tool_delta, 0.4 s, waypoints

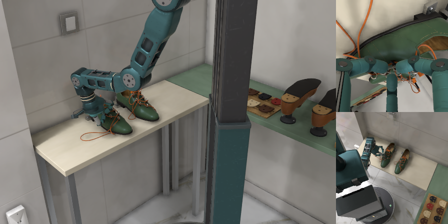R -288 857 1501, 25 74 62, 0 -64 77, 15, tips 0 -16 136, 14 8 137, -14 8 137. Base. Camera 934, -1 49 87, 100 1 0

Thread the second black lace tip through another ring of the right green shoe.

R504496518491483526501t500500499i499500499m500500500 B500500500
